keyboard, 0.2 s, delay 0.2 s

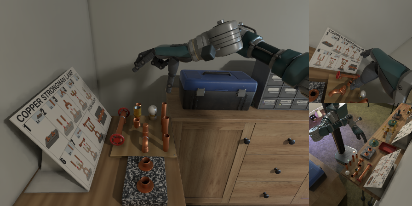R 1 195 527, -42 89 17, -84 -46 29, 96, tips 15 -12 123, 23 106 124, 6 106 125, -10 40 66, -22 39 60. Base. Camera 1327, 1 46 89, 100 -3 0

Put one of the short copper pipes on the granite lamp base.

> d14 f9 w12 e3 l3
